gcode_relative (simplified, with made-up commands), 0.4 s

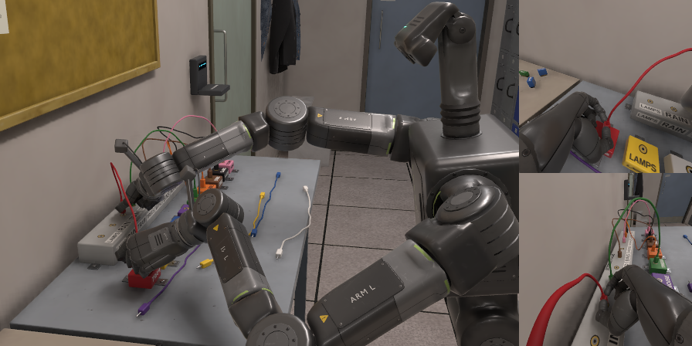R 759 -147 885, 68 -4 -73, -2 -100 3, 3, tips 19 33 107, 19 56 108, 7 45 63, -10 43 56, -22 42 51. L 642 61 866, 44 -51 -74, -77 -63 -3, 2, tips 16 -34 107, 19 -57 109, 7 -45 63, -10 -43 56, -22 -41 51. Base. Camera 260 973 1376, 14 -94 -32, -99 -15 1

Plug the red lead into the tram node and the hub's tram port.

T1 G91 G1 X3.4 Y1.4 Z15.5 A1.6 B0.6 C0.0 S8.9
T1 M100 (thumb) 0.0 -3.4 0.2
T1 M100 (index) -1.1 4.9 0.3
T2 G91 G1 X1.8 Y-3.9 Z14.8 A-0.8 B1.7 C0.0 S8.7
T2 M100 (thumb) 0.6 5.2 1.0
T2 M100 (index) -0.7 -6.2 0.2
T2 M100 (middle) 0.0 0.5 2.0
T2 M100 (ring) 0.1 0.7 2.1
